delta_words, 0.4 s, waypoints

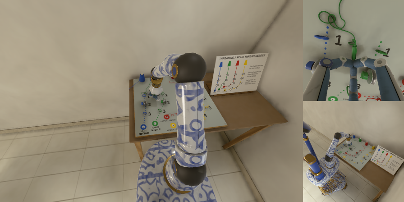R 31 643 548, 0 99 11, 99 2 -14, 0, tips 0 -8 133, 7 4 133, -6 4 133. Base. Head -6 51. Camera 1455, 0 78 62, 100 0 0

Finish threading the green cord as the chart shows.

R right 4 up 2 away 9 tipaway 1 ccw 15 tipright 2t500503498i495497497m504498497 B500500500 E501500
